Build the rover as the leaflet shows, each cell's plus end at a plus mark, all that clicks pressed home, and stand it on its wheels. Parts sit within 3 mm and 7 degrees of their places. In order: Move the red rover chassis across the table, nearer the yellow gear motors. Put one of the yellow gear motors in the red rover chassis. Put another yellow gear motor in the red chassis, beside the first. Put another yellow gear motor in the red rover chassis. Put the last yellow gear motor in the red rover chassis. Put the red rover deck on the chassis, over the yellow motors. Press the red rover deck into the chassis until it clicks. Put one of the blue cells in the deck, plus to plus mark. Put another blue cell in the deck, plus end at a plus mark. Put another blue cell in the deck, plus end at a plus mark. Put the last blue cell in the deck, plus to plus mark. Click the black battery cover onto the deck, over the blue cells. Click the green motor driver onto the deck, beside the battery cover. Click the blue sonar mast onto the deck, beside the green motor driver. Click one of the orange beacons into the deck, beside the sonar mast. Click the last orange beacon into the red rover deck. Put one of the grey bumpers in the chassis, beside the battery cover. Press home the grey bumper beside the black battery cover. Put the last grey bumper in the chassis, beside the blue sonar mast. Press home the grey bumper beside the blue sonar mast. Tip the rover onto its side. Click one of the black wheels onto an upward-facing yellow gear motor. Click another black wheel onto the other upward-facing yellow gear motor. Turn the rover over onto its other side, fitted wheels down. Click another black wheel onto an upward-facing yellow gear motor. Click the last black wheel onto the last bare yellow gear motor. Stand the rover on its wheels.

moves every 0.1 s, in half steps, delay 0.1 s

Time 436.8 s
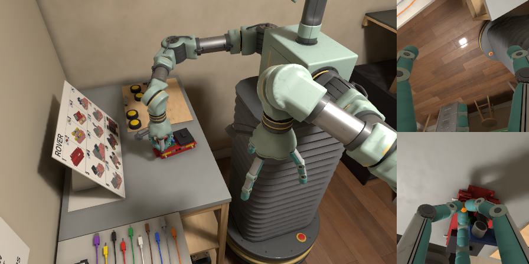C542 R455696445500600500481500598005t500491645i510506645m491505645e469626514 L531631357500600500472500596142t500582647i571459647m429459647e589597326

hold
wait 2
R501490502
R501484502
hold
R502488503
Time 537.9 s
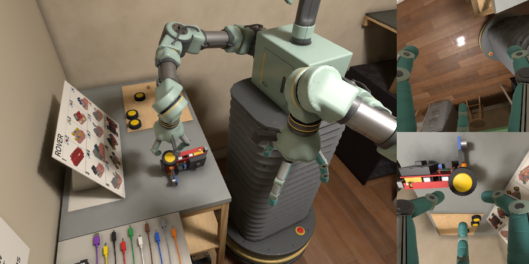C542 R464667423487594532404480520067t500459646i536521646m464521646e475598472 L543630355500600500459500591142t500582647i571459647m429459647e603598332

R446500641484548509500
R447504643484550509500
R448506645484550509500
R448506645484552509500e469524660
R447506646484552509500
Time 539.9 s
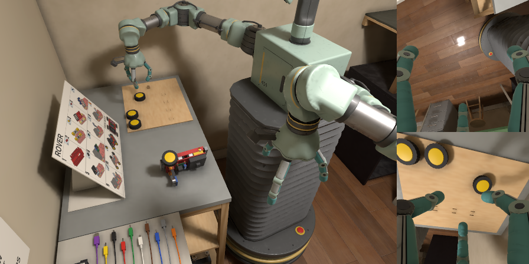C542 R420673537500600502513498599067t500459646i536521646m464521646e479613576 L543630356500600500459500591142t500582647i571459647m429459647e603598332

R473574576494530499500
R485592545
R496598518
R500590507
R501562502
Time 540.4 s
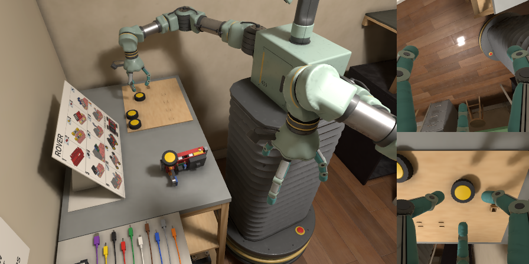C542 R416690547501600499526500597067t500458646i536521646m464521646e479620577 L543630356500600500459500591142t500582647i571459647m429459647e603598332

R503534500
hold
hold
hold
hold
hold
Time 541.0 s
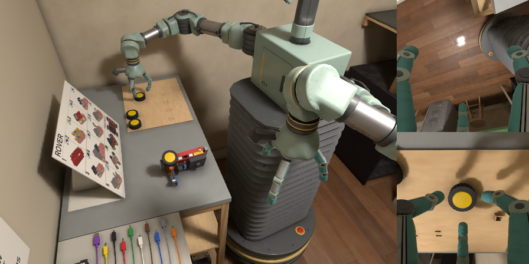C542 R417695547500600499526500597067t500458646i536521646m464521646e479622577 L543630356500600500459500591142t500582647i571459647m429459647e603598332

R502496499
R502496496
hold
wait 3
R503516500
R501536502
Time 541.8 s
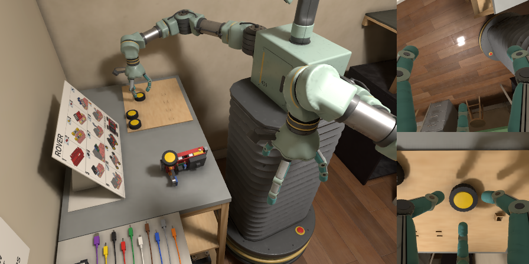C542 R416695546500600499526501597067t500459646i536521646m464521646e479622577 L543630356500600500459500591142t500582647i571459647m429459647e603598332

R501546502
R500542500
hold
R503512500
hold
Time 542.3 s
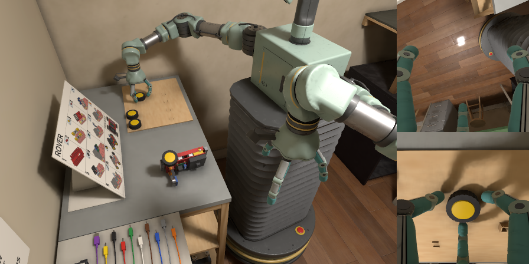C542 R416703546500600500526500597067t500459646i536521646m464521646e478625576 L543630356500600500459500591142t500582647i571459647m429459647e603598332

Rt500503500i497498500m503498500
Rt500511500i490494500m510494500
Ri490494500
Rt500501500i498499500m501499500
Rt500504499i493496498m506496498
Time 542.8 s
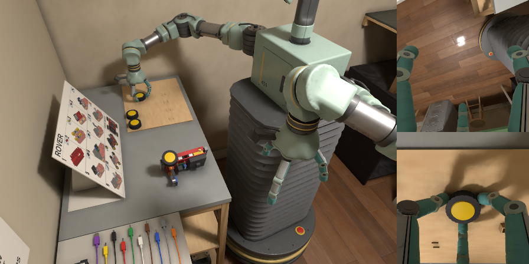C542 R416703546500600499526500597053t500466646i530517647m470518647e478626576 L543630356500600500459500591142t500582647i571459647m429459647e603598332

Rt500511497i486491495m514492495
Rt500515495i481489492m519490493
hold
hold
R502480499t500513496i483490493
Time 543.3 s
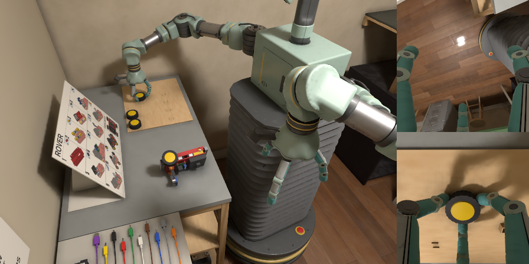C542 R416703546500600499526500597050t500467646i528516646m471517646e478626576 L543630356500600500459500591142t500582647i571459647m429459647e603598332

R503460498
R513442484503508500500m517490493
R526434464504520502500
R547440432507536503500
R563450406508552504500
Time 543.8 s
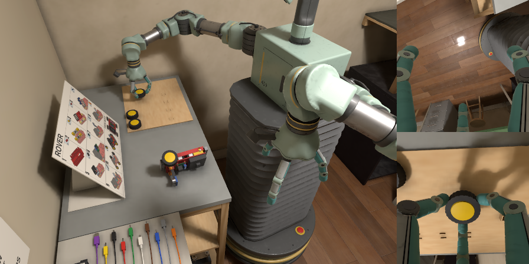C542 R418695543500600501531499595050t500467646i528516646m471517646e479623577 L543630356500600500459500591142t500582647i571459647m429459647e603598332

R577460387509562506500
R581464379509566506500
R583466375509568509500
R584468377509568509500
R584468377507568510500
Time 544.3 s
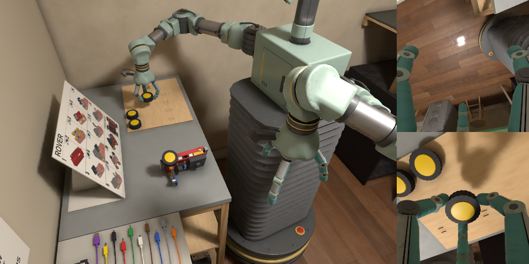C542 R432688521497600508567496574050t500467646i529516646m471517646e477621574 L543630356500600500459500591142t500582647i571459647m429459647e603598332

R584468377507568510500
R584468377505568511500
R584468377506568513500
R584468377505568514500
R584468377505568514500
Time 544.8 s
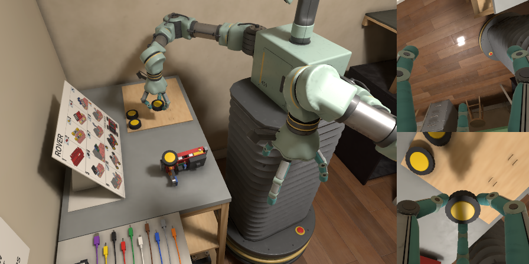C542 R450681494494599515595501532050t500467646i529516646m471517646e465620555 L543630355500600500459500591142t500582647i571459647m429459647e603598332

R584466377506568515500
R584468377504566517500
R584466377504566517500
R585468378503566518500e486486338
R585468378504566519500e496478336
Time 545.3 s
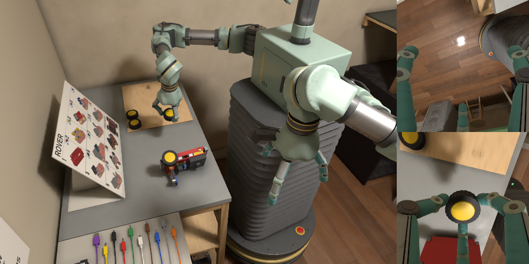C542 R466675470491597522599512488050t500467646i529516646m471517646e458619526 L543630355500600500459500591142t500582647i571459647m429459647e603598332

R584468379504566519500e510464334
R584468379503566522500e521468336
R582468378502566523500e535462335
R584468379502566523500e546470340
R582472381502564523500e558466346
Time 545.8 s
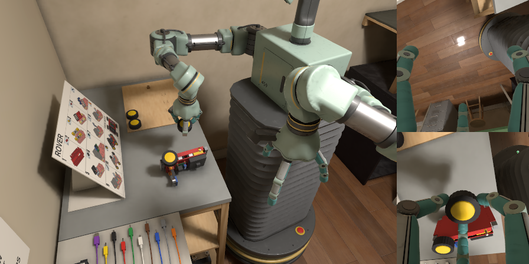C542 R482669445488595529581526448050t500467646i529516646m471517646e462612493 L543630355500600500459500591142t500582647i571459647m429459647e603598332

R577494391501560522500e559488362
R566522407499550520500
R545552436499534516500
R526566464
R511552487
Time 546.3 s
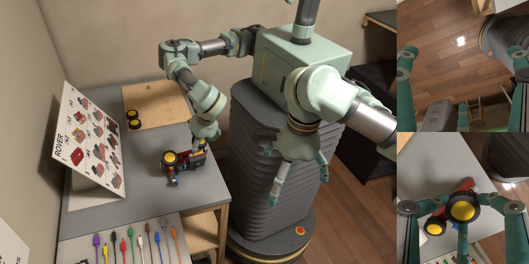C542 R493674428487593534557536426050t500467646i529516646m471517646e472614472 L543630355500600500459500591142t500582647i571459647m429459647e603597332

R503530498
hold
hold
hold
hold
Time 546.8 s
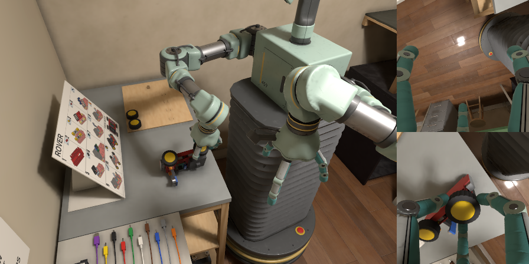C542 R493678427486593534556535425050t500467646i529516646m471517646e472617471 L543630355500600500459500591142t500582647i571459647m429459647e603597332

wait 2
R501498504
R500498507
hold
Rm516489494
hold
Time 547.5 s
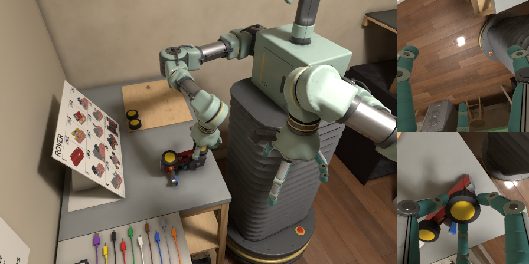C542 R493678427486593534556535425050t500467646i529516646m471517646e472617471 L543630355500600500459500591142t500582647i571459647m429459647e603597332

hold
R501502504
R500506507
hold
R499504506
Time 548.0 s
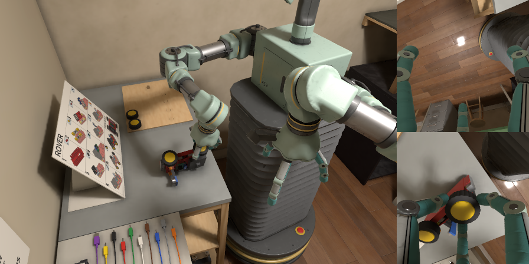C542 R493679428486593534556535425050t500467646i528516646m471516646e471618472 L543630355500600500459500591142t500582647i571459647m429459647e603597332

R499508506
R500512507
R500512507
hold
hold
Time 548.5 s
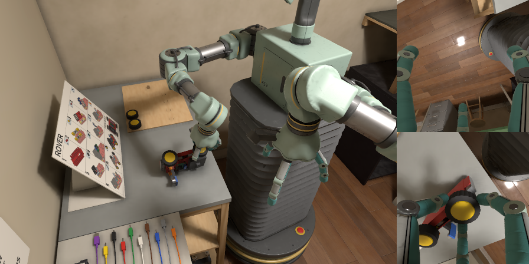C542 R493681429486593534556535425050t500467646i528516646m471516646e471620472 L543630355500600500459500591142t500582647i571459647m429459647e603597332

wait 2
R501504504t500522491i473485487m527485487
R499512508t500530486i465480479m536480479
R498518511i465479478
R498522511m536479479
R498522511
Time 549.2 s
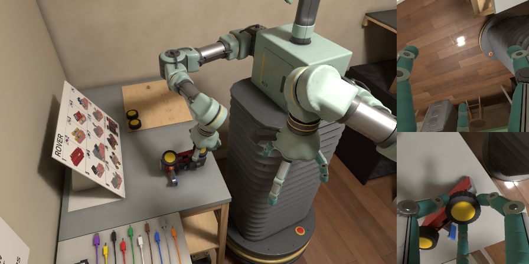C542 R493682429486593534556535425049t500468645i528516645m471517645e471621473 L543630355500600500459500591142t500582647i571459647m429459647e603597332

Ri464479478
R497516510502500499500
hold
hold
R497516510
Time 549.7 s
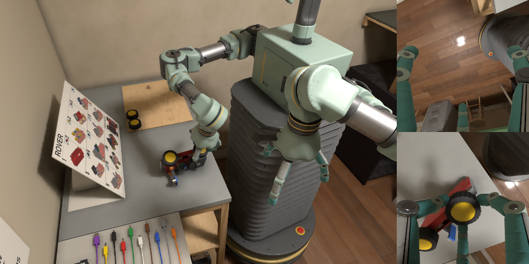C542 R493683429486593534556536426049t500468645i528516645m471516645e471621473 L543630355500600500459500591142t500582647i571459647m429459647e603597332

hold
R497508507
R500500503
R500492500
R503486498
R503486498
hold
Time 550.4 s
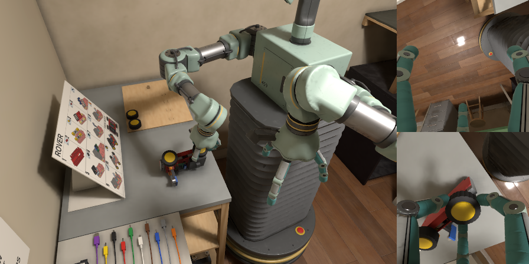C542 R492682429486593534556536426049t500468645i528517645m471517645e471620472 L542630355500600500459500591142t500582647i571459647m429459647e603597332

R504490499
hold
hold
hold
R501500504t500532485i461476474m541477473
R499504506t500526489i467480481m534481481
